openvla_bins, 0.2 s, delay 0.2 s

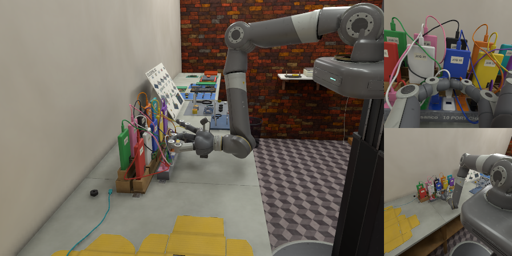R -88 49 1160, -99 -5 15, 16 -39 91, 0, tips 0 -8 158, 30 126 155, 0 12 161, -30 120 161. Base. Camera 1338, -1 -94 -34

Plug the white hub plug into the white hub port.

128 130 129 128 128 128 1 128 128 128 128 128 128 128 128 128 128 128 128 128 128 128
